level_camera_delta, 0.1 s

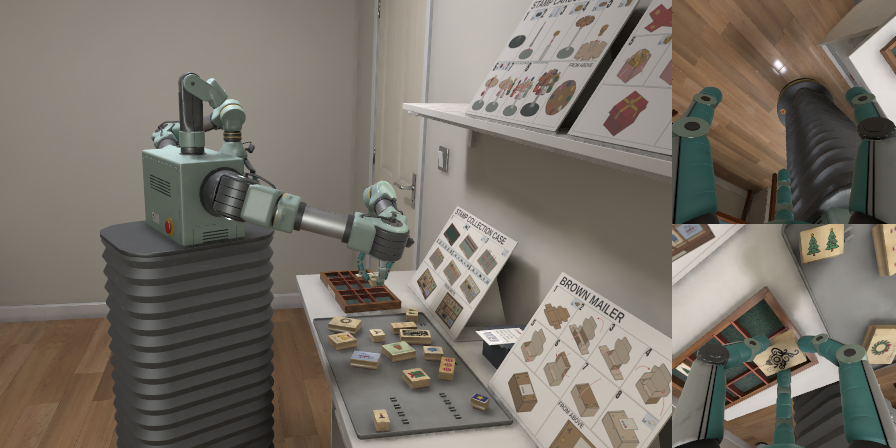R 130 589 1668, 0 100 0, -76 0 -64, 40, tips 0 -28 146, 23 14 146, -26 15 147. L -336 393 2015, 0 100 0, 100 0 -8, 142, tips 0 82 147, 71 -41 147, -71 -41 147. Base. Camera 1507, 0 25 97, 100 -2 0

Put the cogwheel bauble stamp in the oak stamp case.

R500500521500550500485t500506499i496498499m507494498 L500500500
